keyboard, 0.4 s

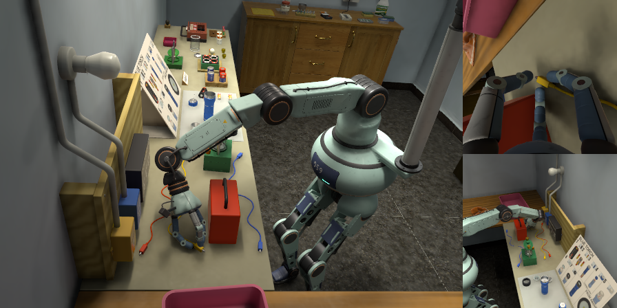R -17 845 723, 40 72 -57, -39 70 60, 26, tips 0 -21 147, 18 11 146, -18 11 146. Base. Camera 874, 6 59 81, 100 -10 0

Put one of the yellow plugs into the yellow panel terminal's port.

> d1 f9
